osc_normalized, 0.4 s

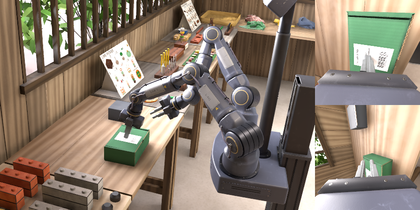R 498 -219 149, 82 -5 -58, -58 3 -82, 14. L 596 -73 90, 24 -1 -97, -97 5 -24, 0. Base. Camera 147 1523 1030, 17 -89 -42, -98 -21 6

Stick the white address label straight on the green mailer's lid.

[0.002, -0.191, 0.034, 0.012, 0.150, -0.005, 0.74, -0.228, 0.012, 0.069, 0.000, 0.000, 0.000, 0.99, 0.000, 0.000, 0.000]
